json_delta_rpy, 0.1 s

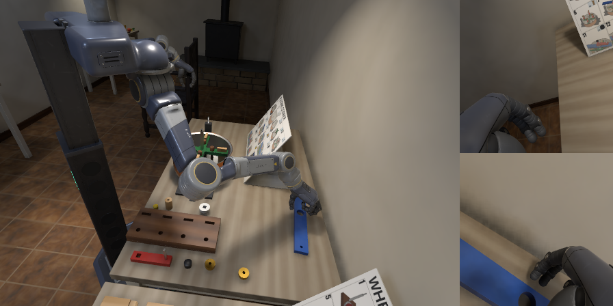R 452 -579 34, 0 0 -100, 62 -79 0, 54, tips 15 12 124, 24 81 125, 6 81 125, -10 40 66, -21 39 60. L 471 270 244, 0 0 -100, -94 34 0, 24, tips 15 -27 124, 23 -66 126, 7 -66 126, -10 -40 66, -21 -39 60. Base. Camera -172 -850 696, 54 61 -57, 78 -63 7

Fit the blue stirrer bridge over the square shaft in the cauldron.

{"right": {"position": {"x": -0.1, "y": 0.2, "z": -5.3}, "grip": 0.48, "index": {"index_x": 0.0, "index_y": -1.3, "index_z": 0.0}, "middle": {"middle_x": 0.0, "middle_y": -1.3, "middle_z": 0.0}}, "left": {"grip": 0.26}}
